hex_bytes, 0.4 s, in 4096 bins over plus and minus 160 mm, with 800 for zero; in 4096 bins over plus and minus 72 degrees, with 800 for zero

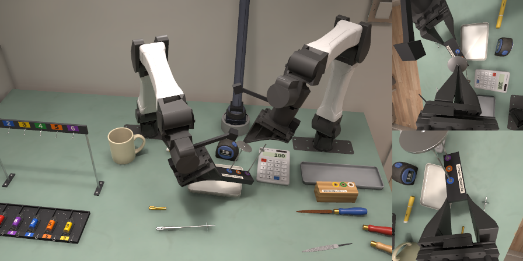R 52 768 751, 37 92 10, 29 -1 -96, 39. L 135 682 790, -41 90 -15, 33 30 89, 2. Camera 891, 0 64 77, 100 0 0

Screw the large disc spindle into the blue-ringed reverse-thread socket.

8008008008008008009BB8008008008028017FC995
